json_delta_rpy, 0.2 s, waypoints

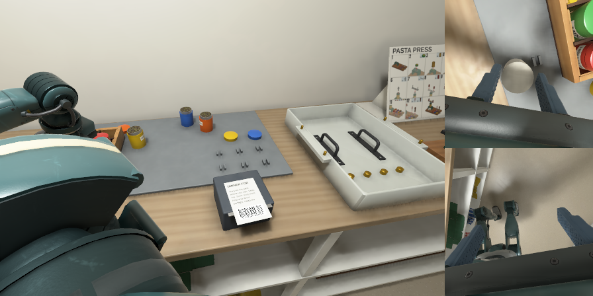R 391 -279 400, 0 0 -100, 0 -100 0, 110. L 95 582 99, -12 26 -96, 90 44 1, 53. Base. Head 45 39. Camera 90 60 454, 55 55 -63, 70 -71 0

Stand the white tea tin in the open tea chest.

{"right": {"position": {"x": 0.1, "y": 0.1, "z": -0.4}}, "left": {"position": {"x": -0.3, "y": -0.4, "z": -0.5}, "grip": 0.57}, "base": {"forward": -0.1, "left": 0.1, "turn_left": 0.0}}
